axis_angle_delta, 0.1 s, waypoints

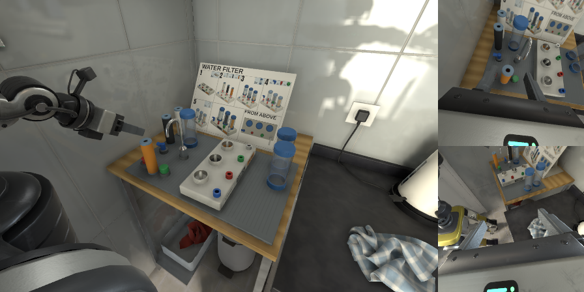R 387 -192 1177, 5 80 -59, 100 0 7, 110. L 285 521 1056, 74 15 -65, 20 -98 0, 58. Base. Head 41 35. Camera 107 57 1308, 62 53 -58, 65 -76 0

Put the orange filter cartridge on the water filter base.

right position: 0.0 0.0 0.0
left position: 3.0 1.0 -7.5; rotation: 0.01 -0.03 -1.00 0.4; gripper: 5.8
base: 0.0 0.0 0.1
head: -0.2 0.0
